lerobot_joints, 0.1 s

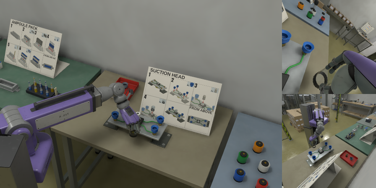R joints 53 88 16 -37 -82 82, 287 -489 129, 0 0 -100, -67 -75 0, 38, tips 16 21 122, 23 76 124, 6 73 124, -9 29 70, -16 30 59. Torso joints 694. Camera -946 -579 1392, 77 4 -64, 7 -100 3
{"j1.pos": 52.8, "j2.pos": 88.4, "j3.pos": 16.5, "j4.pos": -36.6, "j5.pos": -82.2, "j6.pos": 82.1, "grip.pos": 41, "thumb_x.pos": 16.3, "thumb_y.pos": 21.0, "thumb_z.pos": 121.7, "index_x.pos": 23.1, "index_y.pos": 76.2, "index_z.pos": 123.8, "middle_x.pos": 6.4, "middle_y.pos": 72.6, "middle_z.pos": 123.7, "ring_x.pos": -8.6, "ring_y.pos": 29.2, "ring_z.pos": 69.5, "little_x.pos": -16.4, "little_y.pos": 30.3, "little_z.pos": 59.4, "t1.pos": 693.6}

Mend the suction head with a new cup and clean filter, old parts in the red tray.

{"j1.pos": 52.5, "j2.pos": 92.2, "j3.pos": 15.5, "j4.pos": -35.1, "j5.pos": -80.2, "j6.pos": 72.8, "grip.pos": 26, "thumb_x.pos": 15.7, "thumb_y.pos": 39.8, "thumb_z.pos": 116.4, "index_x.pos": 22.9, "index_y.pos": 74.6, "index_z.pos": 123.8, "middle_x.pos": 5.9, "middle_y.pos": 53.5, "middle_z.pos": 117.4, "ring_x.pos": -8.6, "ring_y.pos": 29.2, "ring_z.pos": 65.5, "little_x.pos": -16.4, "little_y.pos": 30.3, "little_z.pos": 57.4, "t1.pos": 693.6}
